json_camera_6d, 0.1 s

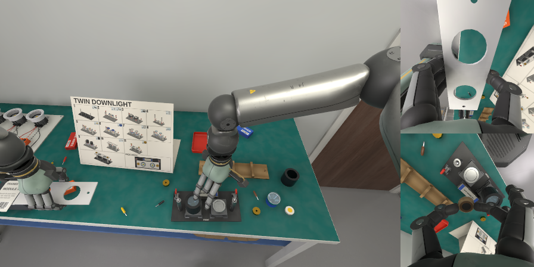R 54 164 630, 0 66 75, -64 57 -51, 25, tips 0 -24 129, 23 78 145, 0 19 130, -23 78 145. L -438 189 595, 0 67 74, 0 -74 67, 48, tips 0 37 144, 23 -28 145, 0 -28 146, -23 -28 146. Base. Head 0 48. Camera 1532, 0 -67 -74
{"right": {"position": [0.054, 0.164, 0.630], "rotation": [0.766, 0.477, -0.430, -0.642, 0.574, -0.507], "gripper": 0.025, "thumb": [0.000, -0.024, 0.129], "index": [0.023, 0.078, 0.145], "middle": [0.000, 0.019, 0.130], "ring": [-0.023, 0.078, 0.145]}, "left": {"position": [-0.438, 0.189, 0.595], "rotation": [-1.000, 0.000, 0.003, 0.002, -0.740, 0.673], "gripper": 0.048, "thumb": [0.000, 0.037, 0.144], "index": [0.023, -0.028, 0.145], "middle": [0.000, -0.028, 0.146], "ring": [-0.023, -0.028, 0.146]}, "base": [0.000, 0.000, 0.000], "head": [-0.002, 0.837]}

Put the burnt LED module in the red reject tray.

{"right": {"position": [0.052, 0.162, 0.634], "rotation": [0.766, 0.474, -0.434, -0.643, 0.572, -0.510], "gripper": 0.011, "thumb": [0.000, -0.021, 0.128], "index": [0.023, 0.078, 0.145], "middle": [0.000, 0.013, 0.128], "ring": [-0.023, 0.078, 0.145]}, "left": {"position": [-0.439, 0.188, 0.600], "rotation": [-1.000, 0.002, 0.005, 0.002, -0.735, 0.678], "gripper": 0.033, "thumb": [0.000, 0.027, 0.143], "index": [0.023, -0.023, 0.144], "middle": [0.000, -0.022, 0.145], "ring": [-0.023, -0.024, 0.146]}, "base": [0.041, 0.019, 0.000], "head": [-0.003, 0.837]}
